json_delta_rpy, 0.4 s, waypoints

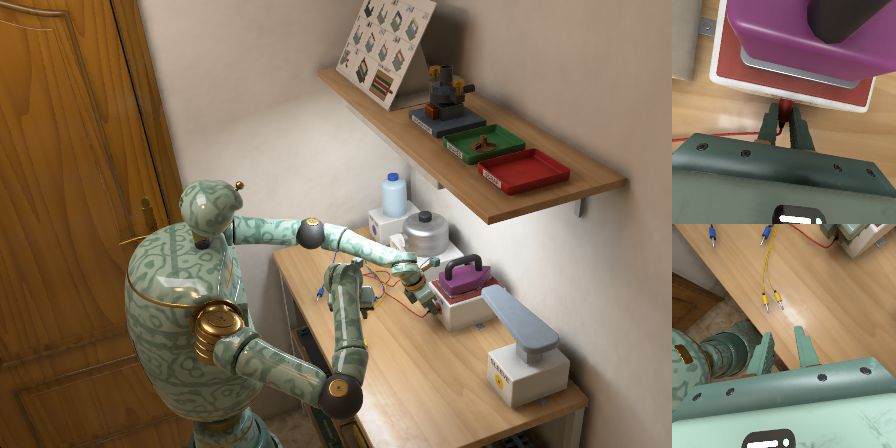R 409 -111 1087, 21 42 -88, 93 -37 5, 30. L 677 41 912, 42 3 -91, 8 -100 0, 17. Base. Camera 123 -1395 2166, 17 84 -52, 96 -25 -9

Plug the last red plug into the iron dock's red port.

{"right": {"position": {"x": 2.3, "y": -0.2, "z": -1.0}, "rotation": {"roll": 0.0, "pitch": 0.1, "yaw": 0.0}}, "left": {"position": {"x": 3.5, "y": 1.0, "z": 2.2}, "rotation": {"roll": 0.1, "pitch": -1.8, "yaw": -0.6}, "grip": 0.00}, "base": {"forward": 0.5, "left": 0.0, "turn_left": 0.0}}
